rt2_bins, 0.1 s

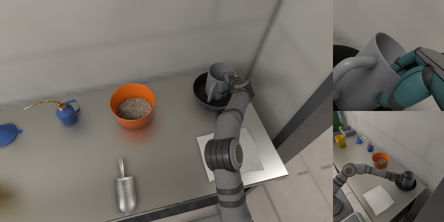R 669 -193 125, 27 -1 -96, 94 -21 26, 22, tips 12 22 104, 17 56 105, 2 56 105. Camera 75 217 963, 52 -13 -84, -24 -97 0

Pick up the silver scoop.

0 128 128 128 128 128 128 114 128 128 128 128 128 129 128 129 128
